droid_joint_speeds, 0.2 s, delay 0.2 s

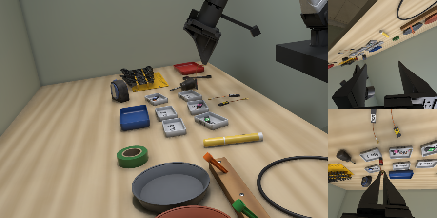R joints 28 33 80 43 109 37, 501 -104 903, 49 -11 -86, 23 97 0, 7. L joints 22 -60 166 10 93 -15, 294 228 938, 85 -28 -44, 42 87 26, 75. Camera 677 810 1089, -4 -95 -32, -99 9 -13

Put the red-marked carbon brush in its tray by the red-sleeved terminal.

[-0.07, 0.00, 0.06, -0.04, -0.02, -0.04, 0.94, 0.00, 0.00, 0.00, 0.00, 0.00, 0.00, 0.00]
